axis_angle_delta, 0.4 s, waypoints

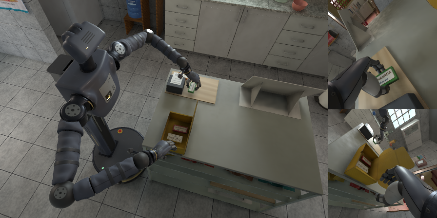R 504 -188 1034, 40 14 -90, 20 95 24, 39, tips 15 20 124, 21 74 125, 4 74 125, -13 75 121, -27 77 109. L 539 385 929, -1 -1 -100, -100 3 1, 40, tips 14 -17 124, 24 -72 125, 6 -73 126, -10 -41 57, -22 -41 52. Base. Camera 586 -565 2002, -15 54 -83, 96 28 1

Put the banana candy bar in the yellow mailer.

right position: 0.0 0.0 0.0; gripper: 4.0; thumb: 0.0 0.1 0.0; index: 0.0 0.0 0.0; middle: 0.0 0.0 0.0; ring: 0.0 -0.1 0.0; little: 0.0 0.0 0.0
left position: -0.3 -8.5 2.6; rotation: -0.09 -0.02 -1.00 20.3; gripper: 2.6; thumb: 0.1 -1.3 -0.2; index: -0.1 0.5 -0.1; middle: 0.0 0.7 -0.2; ring: 0.0 -0.1 -0.1; little: 0.0 -0.1 -0.1
base: 0.0 0.0 0.0
